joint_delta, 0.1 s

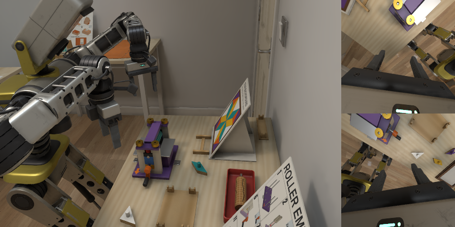R joints 125 60 -96 131 119 -96 35, 293 -203 1017, 0 0 -100, 60 -80 0, 70. L joints 118 39 -95 117 115 -91 11, 347 115 1013, 0 -1 -100, -92 -40 0, 70. Torso joints 337. Base. Camera 535 -863 1456, -9 87 -49, 100 5 -8

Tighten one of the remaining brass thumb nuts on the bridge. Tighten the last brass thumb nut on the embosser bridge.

R502499501498502498501500 L525514486511520498612500 T499
